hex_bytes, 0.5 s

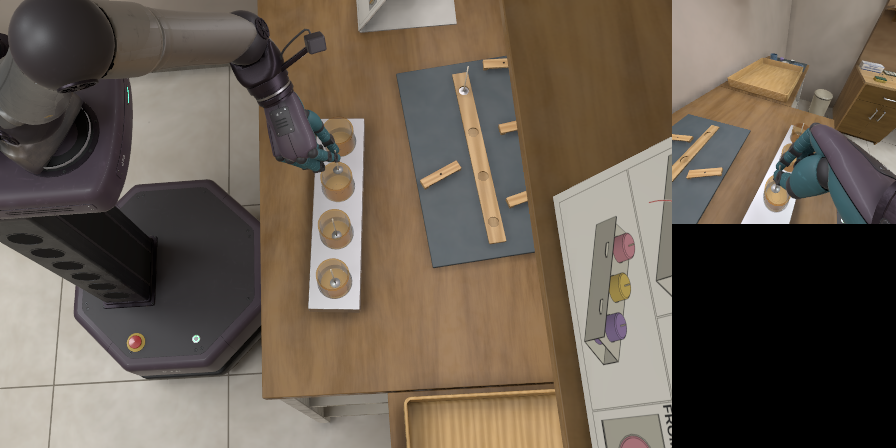R -89 1044 479, 47 88 3, 5 1 -100, 0, tips 15 39 124, 16 52 126, 6 44 71, -10 40 63, -22 39 57. Base. Camera 2010, -8 94 32, 100 8 0

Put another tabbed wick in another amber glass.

7F18007FE800800800FFF8008008008008008008008007F380080080080980D7F4800800800
